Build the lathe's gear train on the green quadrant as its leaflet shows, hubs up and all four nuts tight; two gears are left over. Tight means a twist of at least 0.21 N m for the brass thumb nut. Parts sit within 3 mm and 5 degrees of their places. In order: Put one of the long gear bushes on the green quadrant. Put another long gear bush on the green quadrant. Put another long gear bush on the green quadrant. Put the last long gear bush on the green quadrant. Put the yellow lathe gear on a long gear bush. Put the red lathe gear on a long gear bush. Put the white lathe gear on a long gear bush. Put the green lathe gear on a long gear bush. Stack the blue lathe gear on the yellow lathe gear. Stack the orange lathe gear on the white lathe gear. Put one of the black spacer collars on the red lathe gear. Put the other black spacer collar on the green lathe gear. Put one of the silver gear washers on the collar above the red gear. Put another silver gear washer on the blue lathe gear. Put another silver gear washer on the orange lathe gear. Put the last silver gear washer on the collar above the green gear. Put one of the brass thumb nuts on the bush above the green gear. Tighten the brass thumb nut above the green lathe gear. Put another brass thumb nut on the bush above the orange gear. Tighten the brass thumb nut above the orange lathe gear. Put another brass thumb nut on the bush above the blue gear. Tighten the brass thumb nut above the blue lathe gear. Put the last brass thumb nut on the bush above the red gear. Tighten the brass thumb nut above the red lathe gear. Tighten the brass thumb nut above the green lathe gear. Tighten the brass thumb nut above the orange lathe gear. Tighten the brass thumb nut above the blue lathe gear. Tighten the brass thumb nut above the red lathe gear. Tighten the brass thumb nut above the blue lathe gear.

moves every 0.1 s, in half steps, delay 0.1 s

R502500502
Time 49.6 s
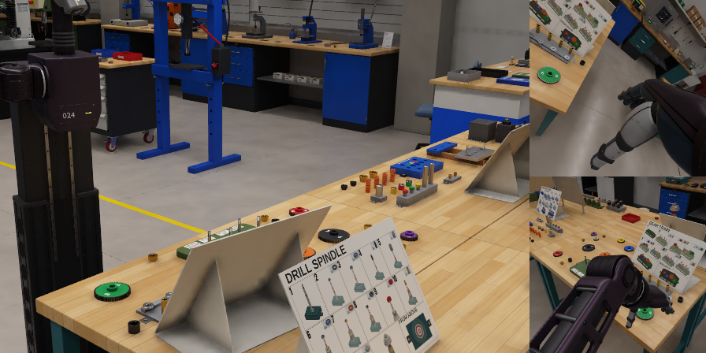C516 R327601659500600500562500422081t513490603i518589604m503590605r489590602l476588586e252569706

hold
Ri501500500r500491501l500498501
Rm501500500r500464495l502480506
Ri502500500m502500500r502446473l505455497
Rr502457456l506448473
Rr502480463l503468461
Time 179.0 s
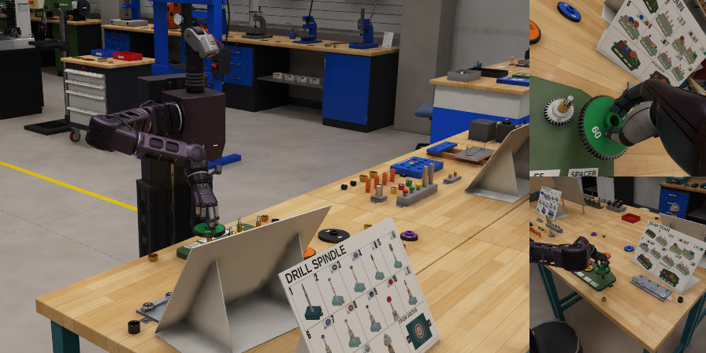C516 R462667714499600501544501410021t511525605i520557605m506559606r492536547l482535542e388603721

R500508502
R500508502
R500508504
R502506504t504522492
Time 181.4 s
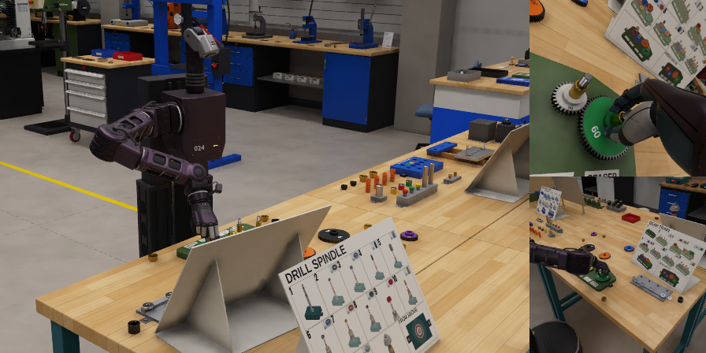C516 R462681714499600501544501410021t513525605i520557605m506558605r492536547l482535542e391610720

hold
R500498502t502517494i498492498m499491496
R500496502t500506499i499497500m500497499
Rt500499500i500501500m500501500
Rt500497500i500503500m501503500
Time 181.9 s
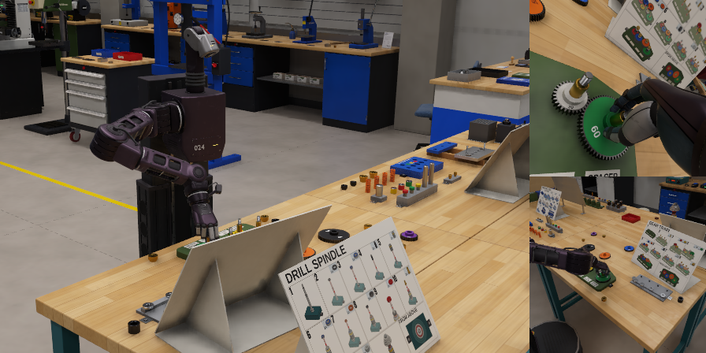C516 R462682714499600500545501410023t513523605i520558606m505559606r492536547l482535542e391609720

Rt500495500i500505500m500505500
Rt500491499i500507499m500507499r500499504l500499503
Rt500493500i500504500m500503500r500499503l500499502
Rt500497500i500501500m500499500r500498506l500498505
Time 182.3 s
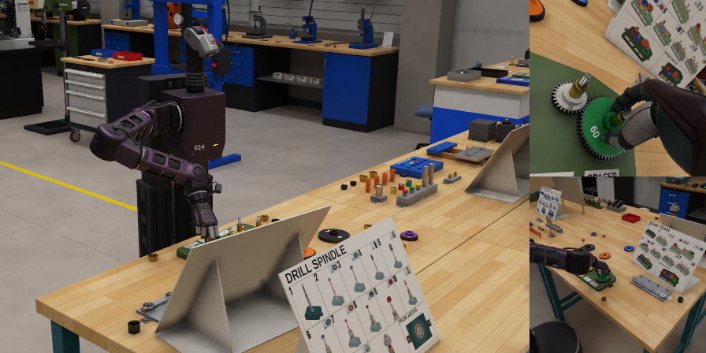C516 R462681714500600500544501410037t513515605i520565605m506565605r492535549l482534544e391609720

Ri500498500m500498500r500500503l500499502
Rr500500503l501498503
Rr500500502l501499502
R500500502
Rr500500502l500500501
Rr500500501l500500501
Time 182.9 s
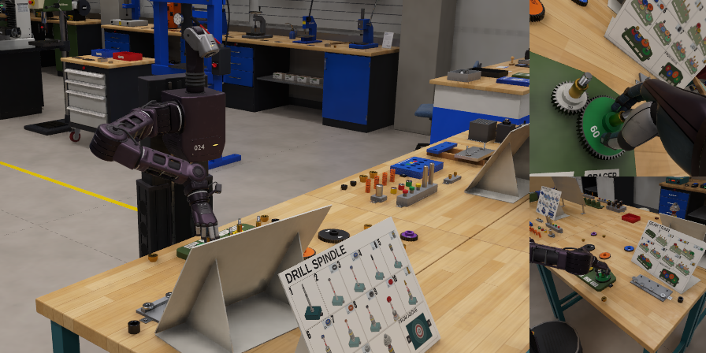C516 R461681714499600500544501410035t513515605i520563605m506563605r492534554l482532549e391609720

hold
R502490502
R502474502l500501501
R500452502
R500432504
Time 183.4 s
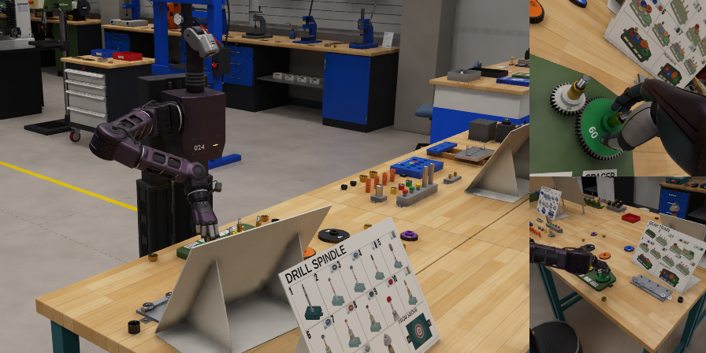C516 R461679714499600500544501410035t513515605i520563605m506563605r492534555l482532550e390608720

R510420496t500497499i500504500m500503500
R529420485500502500500
R547442472i500503500
R560474463500502500500
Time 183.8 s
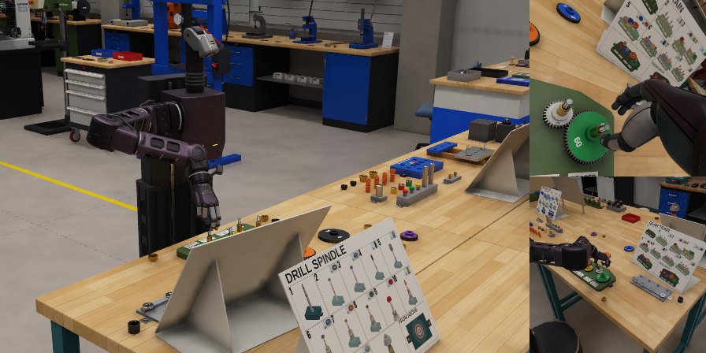C516 R464664713500600500544500410039t513514604i520566605m506565605r492534555l482533550e389601721

R558500463e557490491
R545508472498502498500
R529506485
hold
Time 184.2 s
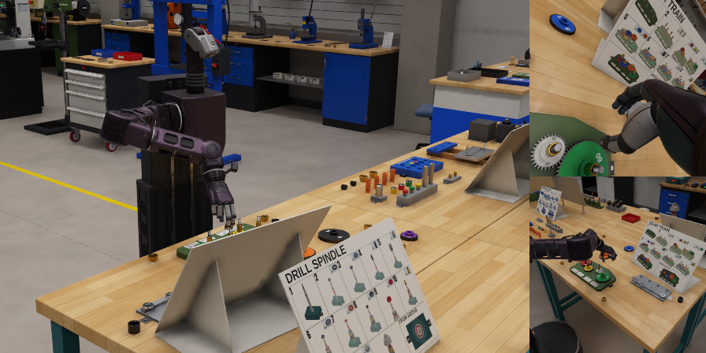C516 R475662705500600500543500410041t513512604i520566605m506566605r492534555l482533550e399598719

hold
hold
hold
B501500501
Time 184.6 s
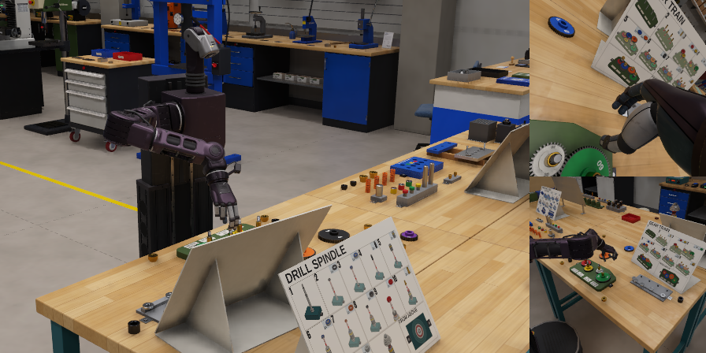C516 R476663704501600500543500410041t513512604i520566605m506566605r492534555l482533550e401599719

B508498509
B522496523
R504502496 B537493539
B549491551
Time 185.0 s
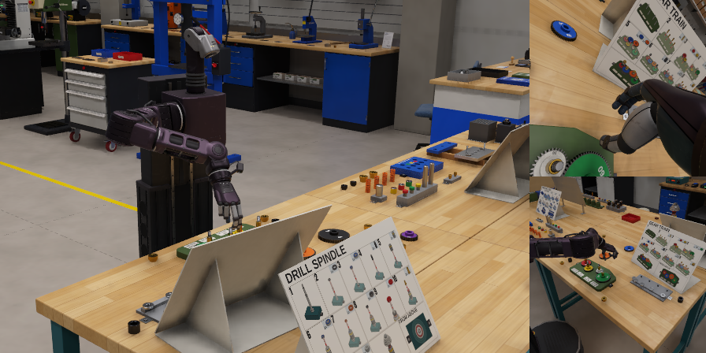C516 R480662704501600499545499411041t513512604i520566605m506566605r492534555l482533550e405599714

B555491558
B556491558
B549492552
B538493541
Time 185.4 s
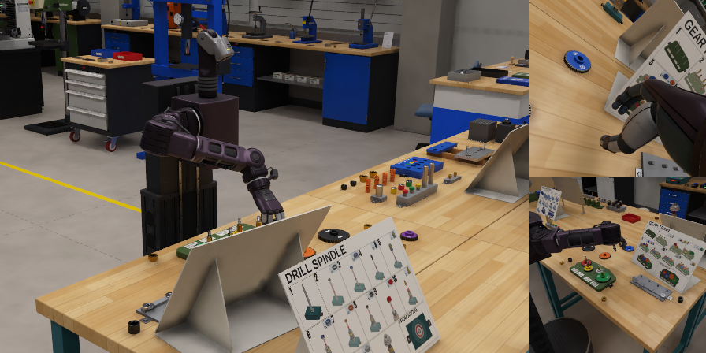C516 R512663691501600500559500419041t513512604i520566605m506566605r492534555l482533550e435599692

B523496525
hold
hold
hold
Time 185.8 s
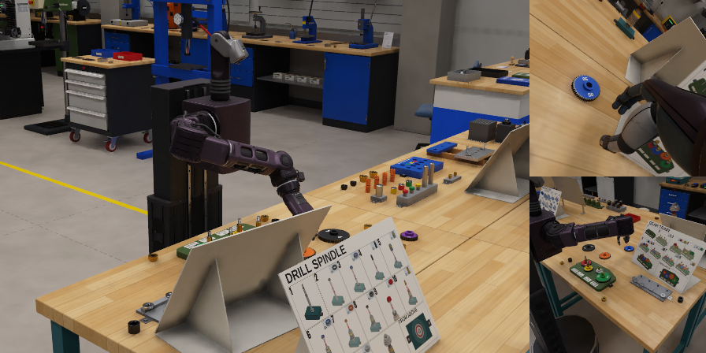C516 R528663688500600500565500424041t513512604i520566605m506566605r492534555l482533550e451599683

hold
hold
hold
hold
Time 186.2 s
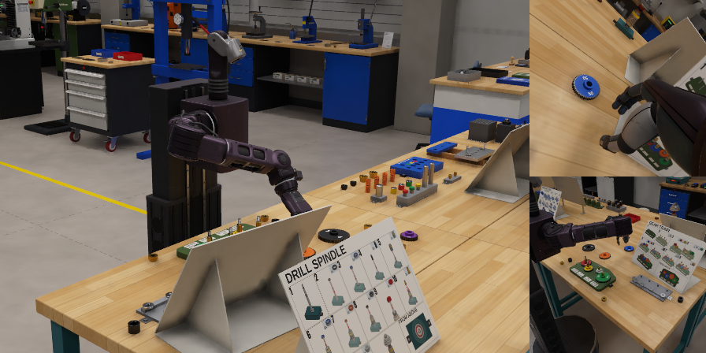C516 R527663689501600500565500424041t513512604i520566605m506566605r492534555l482533550e451599683

hold
R516500497
R537504490
R561510481500502500500
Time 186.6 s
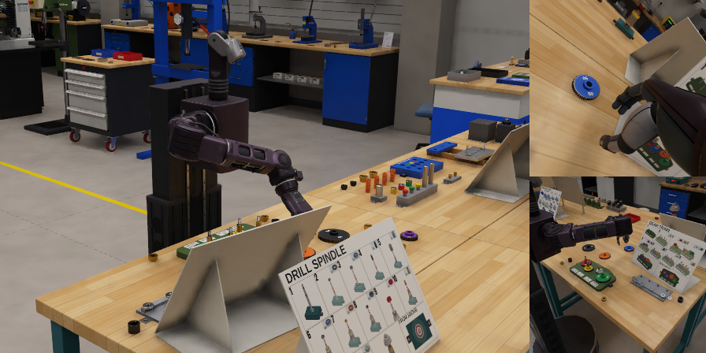C516 R528663689501600500565500424041t513512604i520566605m506566605r492534555l482533550e452599683

R579514476
R594520471498504500500
R596530471498504500500
R581546476
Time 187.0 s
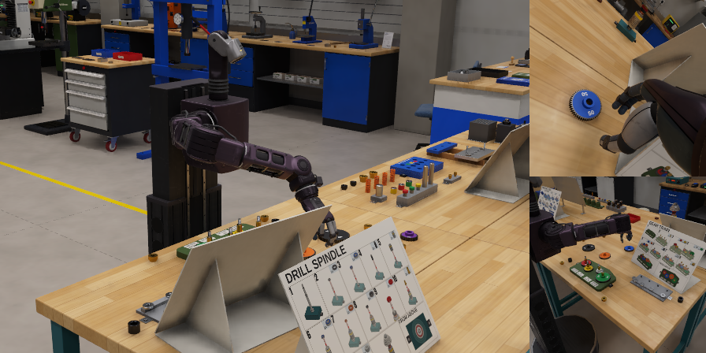C516 R543666683500600500564500423041t513512604i520566605m506566605r492534555l482533550e465601686

R559558483498502498500
R532554492
R512542497
R502524500
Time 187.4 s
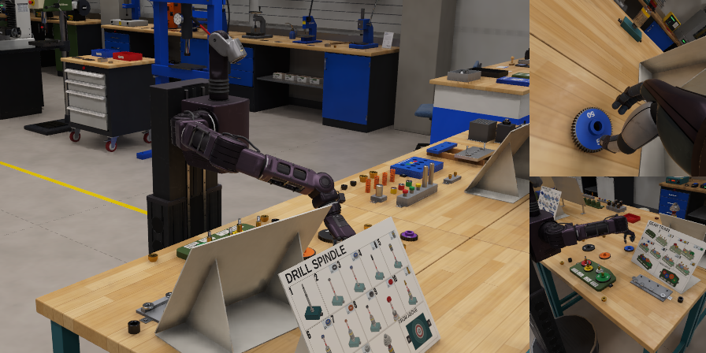C516 R556676679500600500562500422041t513512604i520566605m506566605r492534555l482533550e477609691

R498508502500502500500
hold
hold
hold
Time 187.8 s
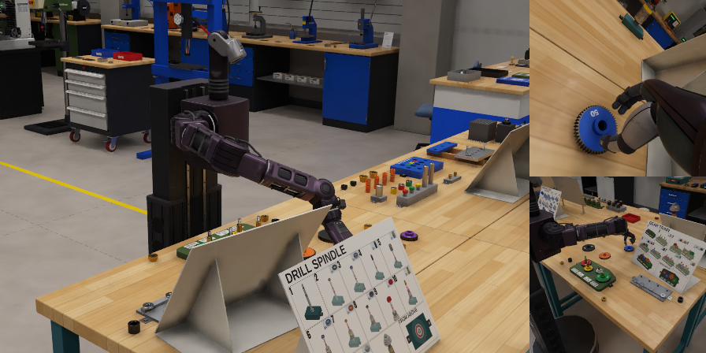C516 R556679679500600500562500421041t513512604i520566605m506566605r492534555l482533550e478611691

hold
R502516502t500504500i500496500m500496500
R502530502t500506500i500497500m499497500l500500499
R502536504t500503500i500497500l501500500
R500530502t500507500i500497500m500497500l500500499
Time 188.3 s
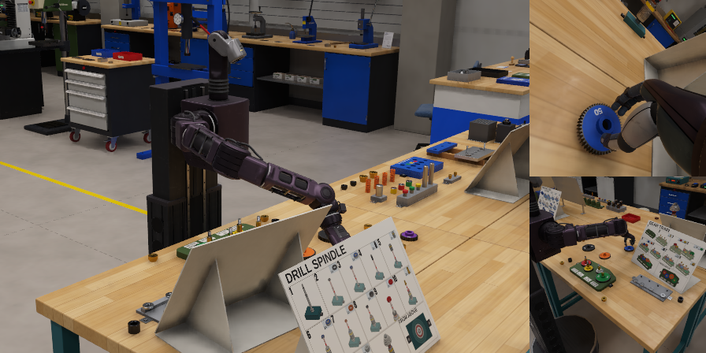C516 R557683679500600500562500421035t513516604i520564605m505563605r492534555l482533550e479613692

R498524502t500499500i500500501m501500500l500500501
R498514502i500500501
Ri500501500m500501500
hold
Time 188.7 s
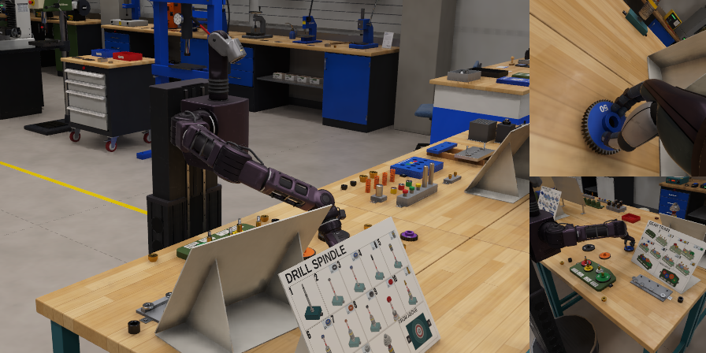C516 R557687679500600500562499421033t513517604i520562606m506563605r492534555l482533550e480616693

R500506502
R500506502t500504500i500496500m500495500l500500499
hold
Ri500496500
Rt500504500i500495500m500495500
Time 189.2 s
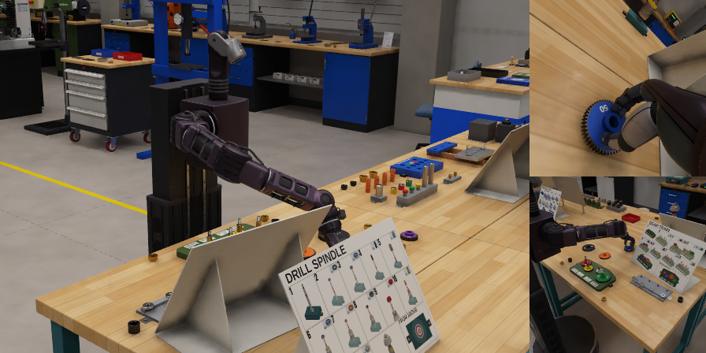C516 R557687678500600500562499421030t513517604i520561605m506559605r492534555l482533550e480616693

Rt500504500i500495500
Ri500494500m500495500
Rt500499500i500494500m500501500
Ri500493500m500501500
Ri500492499
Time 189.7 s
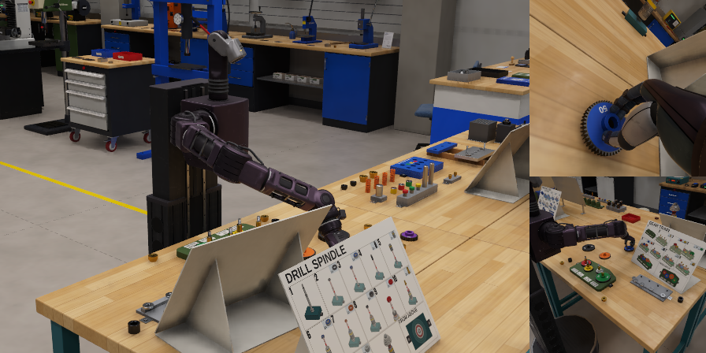C516 R557687678501600499562499421027t513518604i520559606m506556605r492534555l482533550e480616693

Ri500491499
Ri500490499
Rt500504500i499496499m500498500
Rt501512498i498492497m499494498r500500499l500500499
Rt502520495i498489496m499491497r500500498l501500498
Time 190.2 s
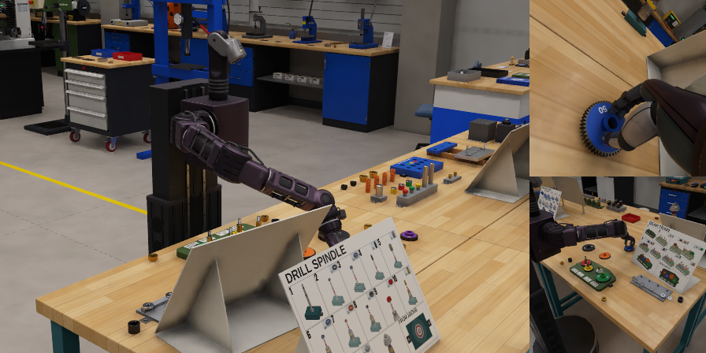C516 R557687678501600499561499421025t513518604i521554607m506556605r492534555l482533550e480616693

Rt502522493i498486495m499490496
Rt502522493i498486495m500490496r500500498l501500498
Rr500500498l500500498
Ri498487496r499500498
Rr499500498l500500498
hold
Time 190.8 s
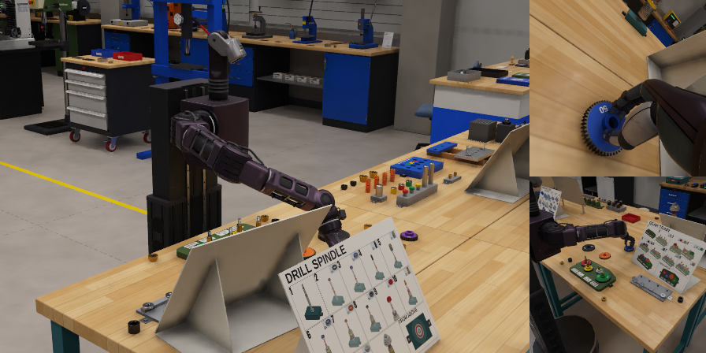C516 R557687678501600499562499421020t513521604i521554606m505554605r491534551l482533546e480616693

R498502504i497487496r500500498l500501498
R498494506
R498482506500498500500i497486495r500501498l500501498
R498466504500494500500
R498448508500490500500
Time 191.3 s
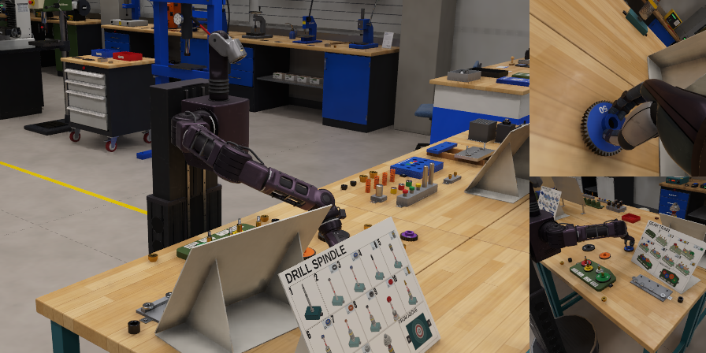C516 R557686679500600500562500422021t513521604i520554606m505554605r491535549l482534544e479614692

R495434514500484500500
R489428529500480500500t501521493r500501499l500501499
R480428545500478500500e471446487
R473438565500476500500
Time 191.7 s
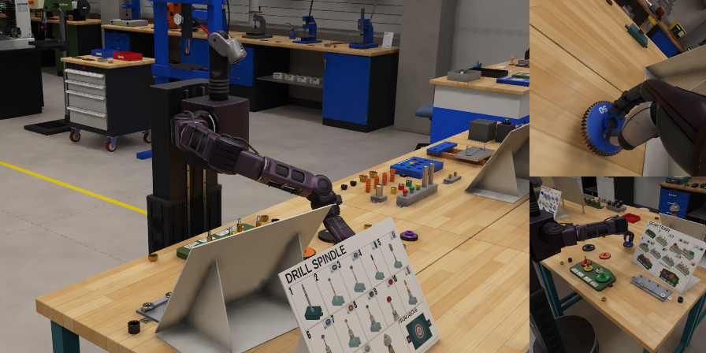C516 R556675681500600500570500428021t512521604i520553606m505554605r491535548l482535543e475608690

R468452579500474500500
R466468586500474500500
R464476588502474502500
R464480590502474502500
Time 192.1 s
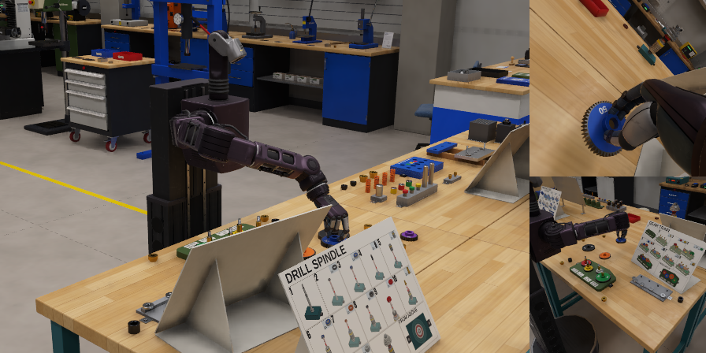C516 R550665695501600499581499442021t511520604i520553606m505554605r492536547l481535542e469600688

R464482590500474500500t504522493i498487496
R461484592500474500500
R464482590500476502500
R466482582502478502500
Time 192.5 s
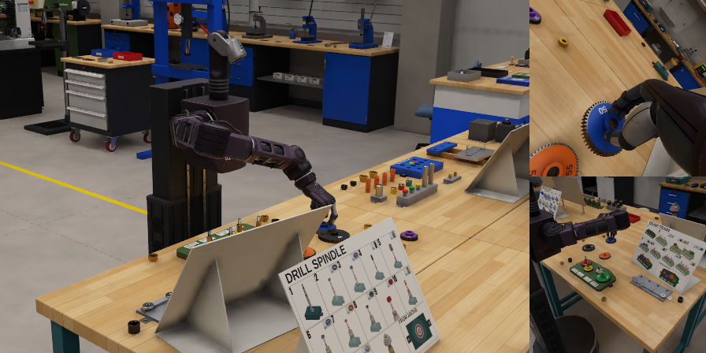C516 R541662715501600499591499459020t512520604i521553606m505554605r492536547l481535542e467597687

R472486573502480500500
R477490559500482500500
R484490543500488500500e510490506
R489492527500492500500e504488504
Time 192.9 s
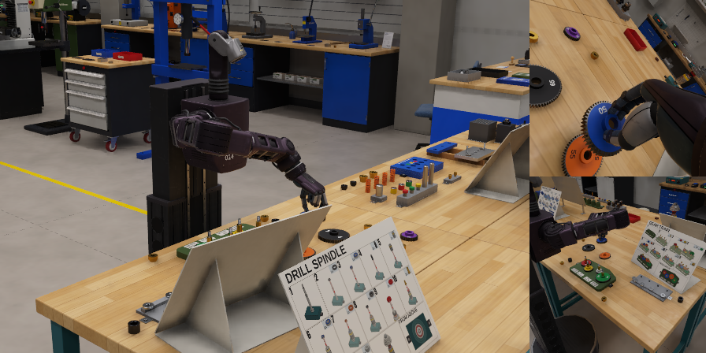C516 R536659728501600500596499471020t512520604i521553606m505554605r492536547l481535542e468596688

hold
R498498506
hold
hold
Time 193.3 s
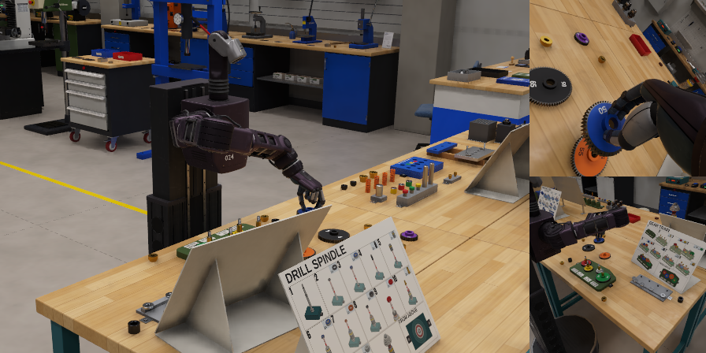C516 R535659731501600500597499474020t512520604i521553606m505554605r492536547l481535542e468595688

hold
hold
R500496504
Rt505522493
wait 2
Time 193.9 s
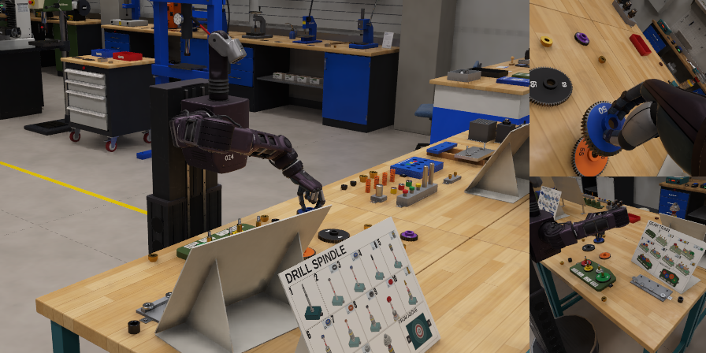C516 R535659731501600500597499474021t513520604i521553606m505554605r492536547l481535542e469595688

B497499500
B489494500
B476487499
R492494506500500500500 B464480498
